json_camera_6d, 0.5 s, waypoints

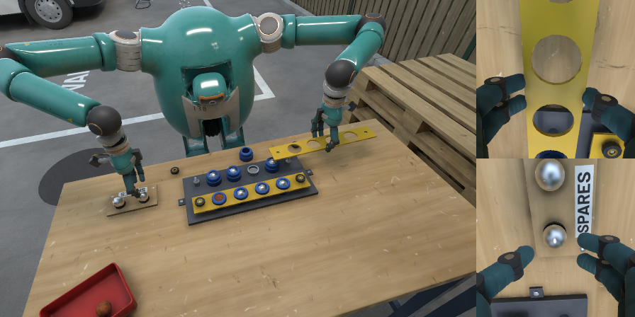R -297 80 756, 5 71 70, -23 -67 70, 42, tips 0 -30 145, 12 29 146, -12 29 147. L 277 -56 833, 5 70 72, 24 69 -69, 52, tips 0 34 145, 12 -35 146, -12 -35 146. Base. Camera 1493, -5 -71 -70
{"right": {"position": [-0.297, 0.080, 0.756], "rotation": [-0.971, 0.196, -0.135, -0.233, -0.671, 0.703], "gripper": 0.042, "thumb": [0.000, -0.030, 0.145], "index": [0.012, 0.029, 0.146], "middle": [-0.012, 0.029, 0.147]}, "left": {"position": [0.277, -0.056, 0.833], "rotation": [0.970, -0.208, 0.128, 0.238, 0.687, -0.687], "gripper": 0.052, "thumb": [0.000, 0.034, 0.145], "index": [0.012, -0.035, 0.146], "middle": [-0.012, -0.035, 0.146]}, "base": [0.000, 0.000, 0.000]}

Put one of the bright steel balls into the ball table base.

{"right": {"position": [-0.293, 0.111, 0.782], "rotation": [-0.971, 0.196, -0.133, -0.232, -0.672, 0.703], "gripper": 0.032, "thumb": [0.000, -0.022, 0.146], "index": [0.012, 0.022, 0.147], "middle": [-0.012, 0.021, 0.147]}, "left": {"position": [0.277, -0.057, 0.832], "rotation": [0.970, -0.208, 0.128, 0.238, 0.686, -0.687], "gripper": 0.037, "thumb": [0.000, 0.007, 0.137], "index": [0.012, -0.012, 0.140], "middle": [-0.012, -0.011, 0.140]}, "base": [0.000, 0.000, 0.000]}
